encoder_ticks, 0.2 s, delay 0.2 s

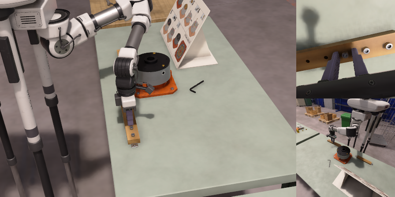R joints -31 104 99 137 87 73 -114, 508 -192 33, 0 0 -100, 18 -98 0, 26. Torso joints 674. Base. Camera 661 -1490 976, -5 83 -55, 100 2 -6
1693,3233,3178,3605,3034,2883,749,26,674,0,0,2048

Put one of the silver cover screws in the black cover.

1692,3233,3177,3605,3034,2883,749,0,674,0,0,2048
